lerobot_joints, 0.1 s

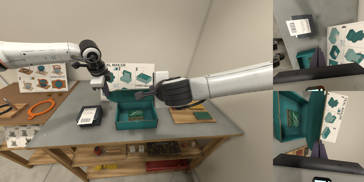R joints 118 21 -113 117 -134 67 12, 562 -14 241, 83 17 -53, 52 11 85, 2. L joints 115 43 -110 97 -89 78 -26, 554 234 189, 31 6 -95, 93 19 31, 2. Torso joints 388. Base. Head 8 36. Camera 157 12 513, 80 11 -59, 13 -99 0
{"right_j1.pos": 118.1, "right_j2.pos": 21.4, "right_j3.pos": -113.3, "right_j4.pos": 117.3, "right_j5.pos": -134.0, "right_j6.pos": 66.5, "right_j7.pos": 11.7, "right_grip.pos": 2, "left_j1.pos": 115.2, "left_j2.pos": 42.6, "left_j3.pos": -109.6, "left_j4.pos": 97.2, "left_j5.pos": -88.6, "left_j6.pos": 77.8, "left_j7.pos": -25.5, "left_grip.pos": 2, "t1.pos": 388.1, "forward.pos": 0.0, "left.pos": 0.0, "turn_left.pos": 0.0, "pan.pos": 7.7, "tilt.pos": 35.8}

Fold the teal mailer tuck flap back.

{"right_j1.pos": 114.7, "right_j2.pos": 20.6, "right_j3.pos": -116.5, "right_j4.pos": 121.7, "right_j5.pos": -149.3, "right_j6.pos": 72.7, "right_j7.pos": 20.7, "right_grip.pos": 0, "left_j1.pos": 115.2, "left_j2.pos": 42.8, "left_j3.pos": -109.5, "left_j4.pos": 97.0, "left_j5.pos": -88.3, "left_j6.pos": 77.8, "left_j7.pos": -25.8, "left_grip.pos": 0, "t1.pos": 388.1, "forward.pos": 0.0, "left.pos": 0.0, "turn_left.pos": 0.0, "pan.pos": 7.7, "tilt.pos": 35.8}
